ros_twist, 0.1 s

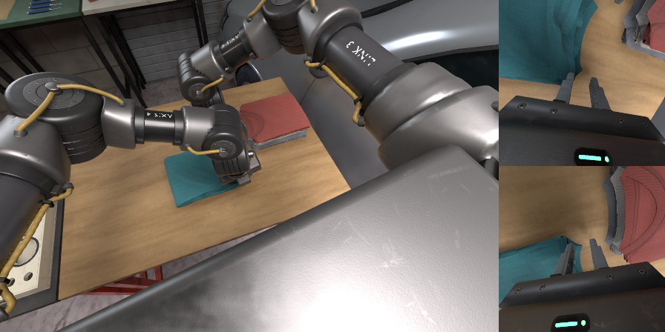R 538 -157 38, 4 -21 -98, -5 -98 20, 30. L 406 -147 34, 23 -21 -95, -5 -98 21, 30. Base. Head -25 60. Camera 110 -29 639, 45 -21 -87, -42 -91 0

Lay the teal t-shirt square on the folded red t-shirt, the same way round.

right_twist: {linear: {x: -0.001, y: -0.024, z: 0.055}, angular: {x: -0.03, y: 0.00, z: 0.00}}
right_gripper: {position: 0.030}
left_twist: {linear: {x: 0.001, y: -0.008, z: 0.058}, angular: {x: -0.10, y: 0.01, z: 0.01}}
left_gripper: {position: 0.030}
cmd_vel: {linear: {x: 0.000, y: 0.000}, angular: {z: 0.00}}
head: {pan: 0.00, tilt: 0.00}
